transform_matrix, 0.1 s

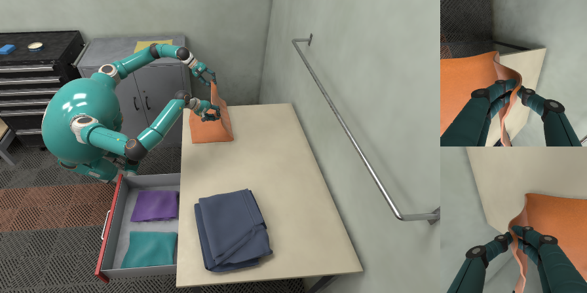R 713 -139 969, 67 27 -70, -72 0 -69, 0, tips 0 -7 146, 12 4 147, -12 5 147. L 710 147 974, 68 -22 -70, 72 1 70, 0, tips 0 11 146, 12 -3 147, -12 -4 148. Base. Camera 657 -1112 1802, 5 67 -74, 100 -8 0
right matrix: 0.186 -0.722 0.666 0.713 -0.964 -0.001 0.267 -0.139 -0.192 -0.692 -0.696 0.969; gripper: 0.000; thumb: 0.000 -0.007 0.146; index: 0.012 0.004 0.147; middle: -0.012 0.005 0.147
left matrix: 0.146 0.716 0.683 0.710 0.976 0.010 -0.220 0.147 -0.164 0.698 -0.697 0.974; gripper: 0.000; thumb: 0.000 0.011 0.146; index: 0.012 -0.003 0.147; middle: -0.012 -0.004 0.148
base: 0.000 0.000 0.000

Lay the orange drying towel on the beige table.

right matrix: 0.178 -0.744 0.644 0.691 -0.964 -0.001 0.265 -0.141 -0.196 -0.668 -0.718 0.956; thumb: 0.000 0.017 0.132; index: 0.012 -0.014 0.137; middle: -0.012 -0.015 0.137
left matrix: 0.140 0.737 0.661 0.685 0.976 0.009 -0.217 0.146 -0.166 0.676 -0.718 0.960; thumb: 0.000 -0.014 0.132; index: 0.012 0.017 0.136; middle: -0.012 0.017 0.136
